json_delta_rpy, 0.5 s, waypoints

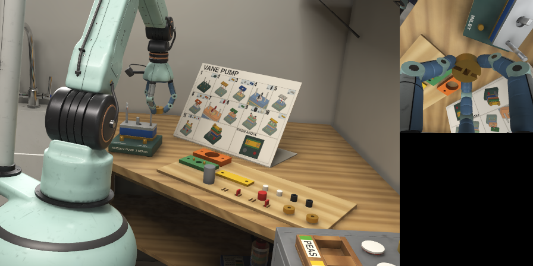R 441 222 166, 0 -1 -100, 95 32 0, 34, tips 0 -24 146, 22 13 146, -21 13 146. Base. Camera -626 -762 558, 76 57 -31, 62 -78 7

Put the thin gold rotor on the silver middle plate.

{"arm": {"position": {"x": 28.5, "y": 109.5, "z": 11.4}, "rotation": {"roll": 0.5, "pitch": 0.2, "yaw": 10.0}, "grip": 0.13, "thumb": {"thumb_x": 0.0, "thumb_y": 22.9, "thumb_z": -11.0}, "index": {"index_x": -27.9, "index_y": -15.9, "index_z": -16.9}, "middle": {"middle_x": 28.9, "middle_y": -17.8, "middle_z": -18.9}}, "base": {"forward": 0.1, "left": 0.0, "turn_left": 0.0}}
